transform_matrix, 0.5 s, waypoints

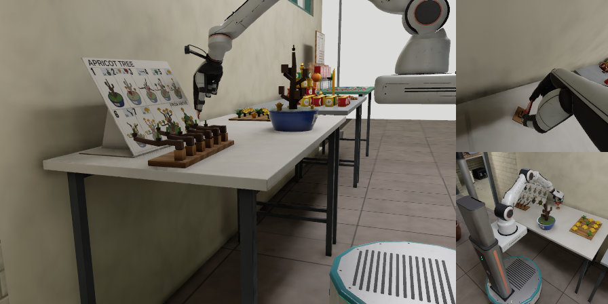R 857 -20 834, 15 7 -99, 62 -78 4, 25, tips 21 34 177, 21 96 178, 9 64 89, -15 61 79, -31 60 72. Base. Camera 128 1374 945, 39 -90 -19, -92 -39 -2
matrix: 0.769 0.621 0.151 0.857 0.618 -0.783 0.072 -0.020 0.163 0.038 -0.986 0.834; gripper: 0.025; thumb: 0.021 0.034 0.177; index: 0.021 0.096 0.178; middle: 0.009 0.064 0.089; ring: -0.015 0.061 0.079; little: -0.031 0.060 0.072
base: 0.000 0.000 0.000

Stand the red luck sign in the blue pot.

matrix: 0.845 0.513 0.153 0.782 0.511 -0.858 0.054 -0.008 0.159 0.033 -0.987 0.917; gripper: 0.010; thumb: 0.021 0.045 0.174; index: 0.022 0.085 0.176; middle: 0.009 0.063 0.090; little: -0.030 0.059 0.072
